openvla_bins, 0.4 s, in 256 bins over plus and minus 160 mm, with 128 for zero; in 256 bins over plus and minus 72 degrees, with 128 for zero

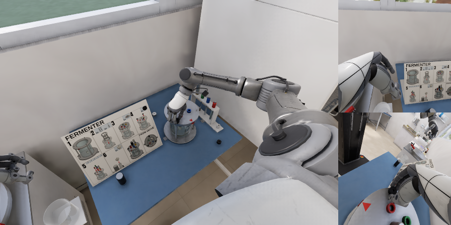R 42 34 841, -1 66 75, -73 51 -46, 20, tips 16 33 134, 25 70 135, 7 68 134, -10 43 70. L -438 174 507, 39 24 89, 72 52 -46, 18, tips 16 -27 122, 18 -75 123, 7 -47 80, -11 -43 71. Base. Head -34 48. Camera 1617, 0 -67 -75

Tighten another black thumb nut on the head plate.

129 129 128 128 178 183 8 129 134 125 127 125 127 128 126 127 128 128 126 129 128 127 128 128 128 43 128 128 128 128 128 128 128 128 128 128 128 128 128 128 128 128 128
